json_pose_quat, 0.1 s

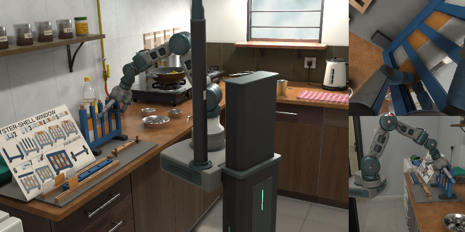R 631 93 983, 47 17 -87, 81 30 50, 0, tips 0 5 148, 126 0 136, 0 20 157, -127 0 135. Base. Camera -1015 1099 1548, 73 -62 -30, -66 -75 -4
{"arm": {"position": [0.631, 0.093, 0.983], "rotation": [0.148, 0.553, 0.792, 0.210], "gripper": 0.000, "thumb": [0.000, 0.005, 0.148], "index": [0.126, 0.000, 0.136], "middle": [0.000, 0.020, 0.157], "ring": [-0.127, 0.000, 0.135]}, "base": [0.000, 0.000, 0.000]}

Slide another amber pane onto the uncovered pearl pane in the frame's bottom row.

{"arm": {"position": [0.631, 0.094, 0.980], "rotation": [0.148, 0.553, 0.792, 0.211], "thumb": [0.000, 0.006, 0.146], "middle": [0.000, 0.011, 0.154]}}
